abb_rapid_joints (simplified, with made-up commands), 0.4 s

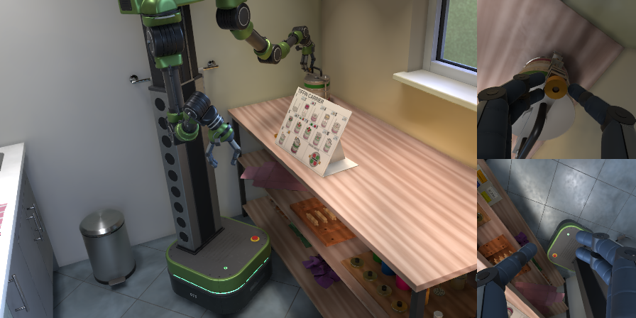R joints 31 -3 135 37 -108 135, 395 -337 1011, -1 -1 -100, -83 -56 1, 48, tips 0 -33 146, 12 32 146, -12 32 147. L joints 91 44 58 7 -63 169, 85 921 975, 1 0 -100, 16 99 0, 28, tips 0 23 146, 12 -22 147, -12 -22 147. Torso joints 669. Base. Camera 1337 -1455 1762, -55 70 -45, 81 57 -9
T_ROB_R: MoveAbsJ [31.2,-2.7,134.5,37.4,-108.3,134.6], v10, fine, tool0;
T_ROB_R: g_MoveTo 48.1;
T_ROB_R: Set_thumb [0.0,-33.3,145.5];
T_ROB_R: Set_index [11.5,32.1,146.5];
T_ROB_R: Set_middle [-11.5,31.9,146.8];
T_ROB_L: MoveAbsJ [90.8,43.8,58.0,7.4,-62.5,169.4], v10, fine, tool0;
T_ROB_L: g_MoveTo 28.2;
T_ROB_L: Set_thumb [0.0,23.1,145.7];
T_ROB_L: Set_index [11.5,-22.3,147.0];
T_ROB_L: Set_middle [-11.5,-22.1,147.1];
Set_torso [669.2];
Set_base [0.0,0.0,0.0];

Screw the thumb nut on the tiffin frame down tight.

T_ROB_R: g_MoveTo 48.7;
T_ROB_R: Set_thumb [0.0,-33.5,145.6];
T_ROB_R: Set_index [11.5,32.3,146.5];
T_ROB_R: Set_middle [-11.5,32.0,146.8];
T_ROB_L: MoveAbsJ [90.7,43.7,57.8,7.4,-62.3,169.2], v10, fine, tool0;
T_ROB_L: g_MoveTo 18.9;
T_ROB_L: Set_thumb [0.0,18.1,145.6];
T_ROB_L: Set_index [11.5,-16.8,147.0];
T_ROB_L: Set_middle [-11.5,-16.6,147.1];
